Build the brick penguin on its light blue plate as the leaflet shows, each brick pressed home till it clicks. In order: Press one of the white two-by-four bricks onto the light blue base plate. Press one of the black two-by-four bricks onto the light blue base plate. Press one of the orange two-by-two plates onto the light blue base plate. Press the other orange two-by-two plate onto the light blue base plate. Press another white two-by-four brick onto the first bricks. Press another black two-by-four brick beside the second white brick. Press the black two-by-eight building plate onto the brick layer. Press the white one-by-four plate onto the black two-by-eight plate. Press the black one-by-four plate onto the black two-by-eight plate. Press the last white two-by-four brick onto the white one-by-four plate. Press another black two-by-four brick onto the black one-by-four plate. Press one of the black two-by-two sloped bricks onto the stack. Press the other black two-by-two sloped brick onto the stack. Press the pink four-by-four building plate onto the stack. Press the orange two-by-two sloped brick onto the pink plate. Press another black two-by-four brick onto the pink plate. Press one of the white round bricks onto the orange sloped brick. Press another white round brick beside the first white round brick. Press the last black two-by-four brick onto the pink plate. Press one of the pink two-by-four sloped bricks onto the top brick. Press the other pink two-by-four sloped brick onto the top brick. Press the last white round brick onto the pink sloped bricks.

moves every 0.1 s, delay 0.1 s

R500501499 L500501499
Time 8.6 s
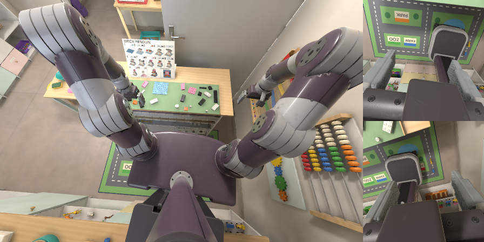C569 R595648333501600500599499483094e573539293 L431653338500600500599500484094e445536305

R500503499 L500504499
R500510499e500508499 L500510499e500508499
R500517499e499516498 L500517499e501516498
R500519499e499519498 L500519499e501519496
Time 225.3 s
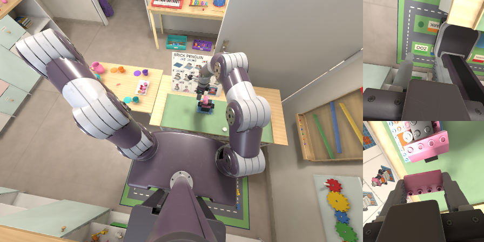C569 R541679367500600501475501403062e545570321 L416671320500600500599500484036e429548305

R539497483499492500500
R529504487
R518506491
R509504495
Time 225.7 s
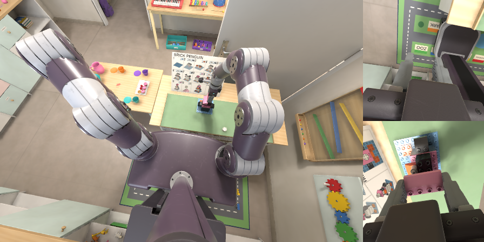C569 R552679362499600500482500402062e552567320 L416671320500600500599500484036e429548305

hold
hold
hold
R500504499
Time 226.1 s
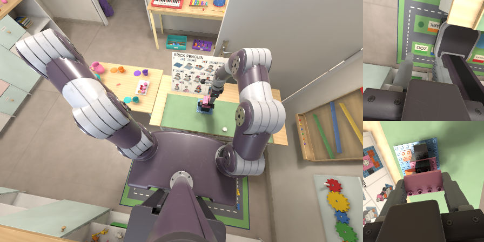C569 R553680361500600500482500402062e553567319 L416671320500600500599500484036e429548305

R500508499
R500513499
R500516499
R500515499
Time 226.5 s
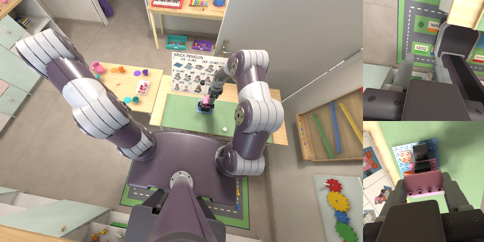C569 R553684361500600500482500402062e552571321 L416671320500600500599500484036e429548305

R500511500
R500506500
R499504499
R499504498
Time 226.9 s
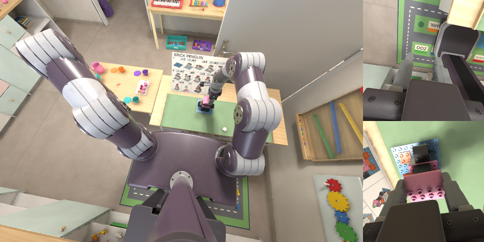C569 R553686362500600500482500402062e552572322 L416671320500600500599500484036e429548306

R499503497
R499503496
R500503496
R501505497
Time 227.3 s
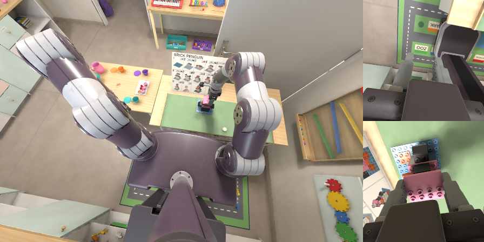C569 R552687361500600500482500402062e552572321 L416671320500600500599500484036e429548305

R501509497
R501512497499500500500
R501514496498500500500
R501514496
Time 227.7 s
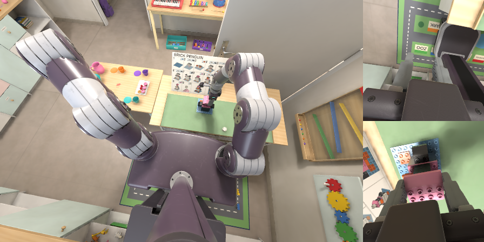C569 R553687362500600500482500402062e552573323 L416671321500600500599500484036e429548306

R501513496
R501509497
R501504498500500500500
hold
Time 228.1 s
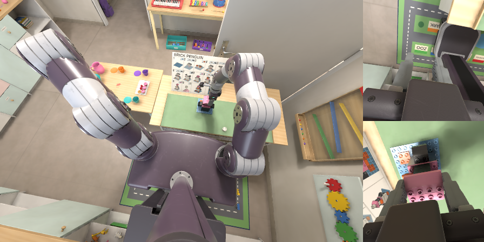C569 R553687361500600500482500402062e552573322 L416671320500600500599500484036e429548306

R501503499
hold
hold
R501501499
hold
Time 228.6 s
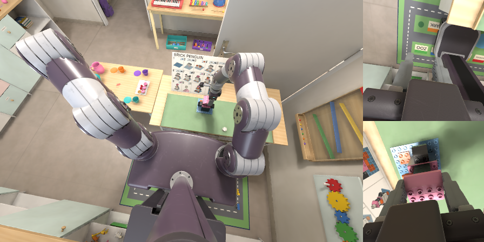C569 R553687361500600500482500402062e552573322 L416671320500600500599500484036e429547306

hold
hold
R501501499500500500511
hold
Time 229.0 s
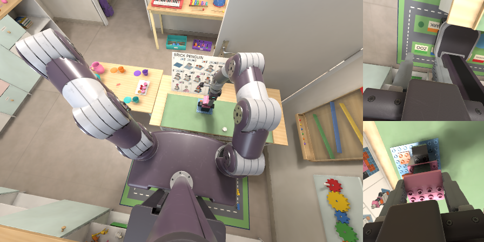C569 R553687361500600500482500402065e552573322 L416671320500600500599500484036e429547305

R501500499
R501494499
R501487498
R508483487500499500500
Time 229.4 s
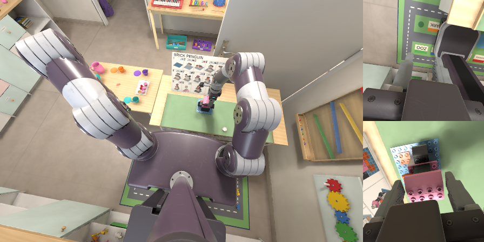C569 R553686361500600500482500402073e552571321 L416671320500600500599500484036e429547305

R517485474500498500476
R525499462500498500500
R530516455500498500500
R532527452500498500500
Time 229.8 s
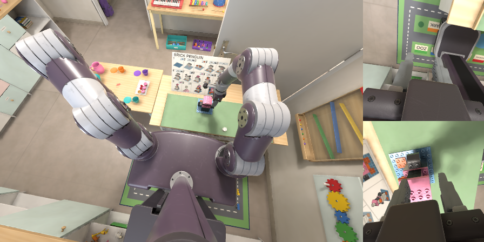C569 R560682350500600501484501401049e558565316 L416671320500600500599500484036e429548305

R531531452499498500500
R531532452499498500500
R530532453500498499500
R527529457500498499500e527520490 Le501499500
